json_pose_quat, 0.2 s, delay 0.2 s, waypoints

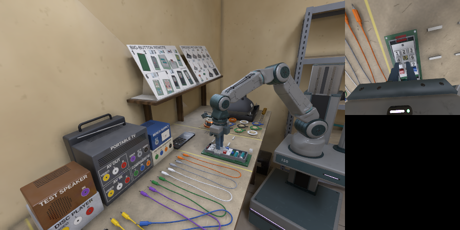R 554 -265 53, 0 0 -100, -99 -11 0, 18. Base. Camera 1153 122 479, -60 -73 -33, -75 66 -9
{"arm": {"position": [0.554, -0.265, 0.053], "rotation": [0.001, 0.747, -0.665, 0.000], "gripper": 0.018}, "base": [0.000, 0.000, 0.000]}

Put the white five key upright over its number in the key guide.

{"arm": {"position": [0.471, -0.192, 0.053], "rotation": [0.000, 0.362, -0.932, -0.003], "gripper": 0.021}, "base": [0.000, 0.000, 0.001]}
